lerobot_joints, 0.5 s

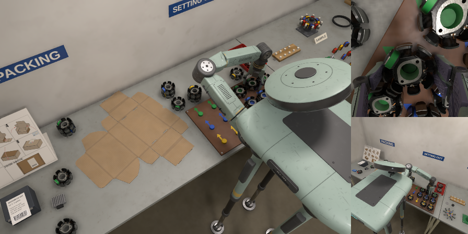R joints -11 108 90 113 73 83 -44, 536 -326 39, 0 0 -100, -83 -56 0, 81. Torso joints 565. Base. Camera -113 639 1225, 48 -32 -82, -55 -83 0
{"j1.pos": -11.4, "j2.pos": 108.2, "j3.pos": 89.6, "j4.pos": 112.8, "j5.pos": 72.9, "j6.pos": 83.5, "j7.pos": -44.1, "grip.pos": 68, "t1.pos": 564.9, "forward.pos": 0.0, "left.pos": 0.0, "turn_left.pos": 0.0}

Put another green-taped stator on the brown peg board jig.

{"j1.pos": -11.4, "j2.pos": 107.8, "j3.pos": 90.3, "j4.pos": 113.0, "j5.pos": 73.6, "j6.pos": 82.9, "j7.pos": -44.3, "grip.pos": 78, "t1.pos": 564.8, "forward.pos": 0.0, "left.pos": 0.0, "turn_left.pos": 0.0}
